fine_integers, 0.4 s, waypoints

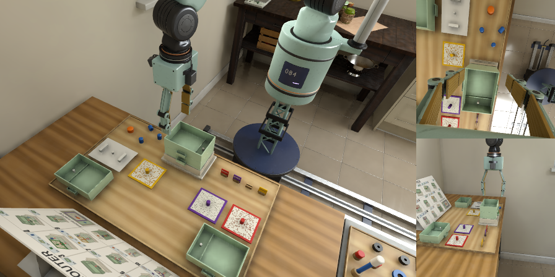R 780 -273 185, 0 0 -100, -100 0 0, 110. Base. Camera 1316 78 784, -63 -26 -73, -47 88 9
77955,-27285,18460,-22198,22205,25,11046,0,0,0

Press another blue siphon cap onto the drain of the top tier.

75949,-36284,14460,-22164,22230,20,4236,-1,3,1
